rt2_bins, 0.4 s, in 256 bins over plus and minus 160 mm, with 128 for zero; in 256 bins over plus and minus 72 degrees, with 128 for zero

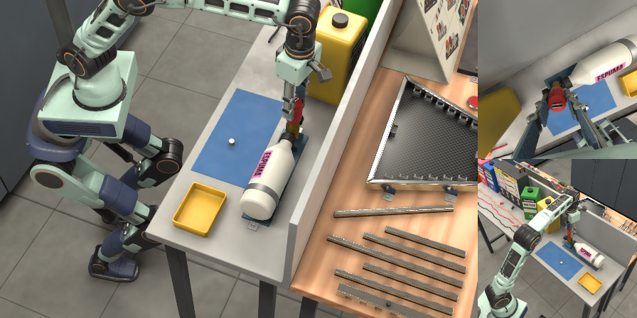R 562 -157 148, 0 -1 -100, -52 -85 0, 36. Base. Camera 515 -1156 1278, -5 59 -80, 100 8 -1

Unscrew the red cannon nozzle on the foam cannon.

0 128 128 128 127 128 127 166 128 128 128
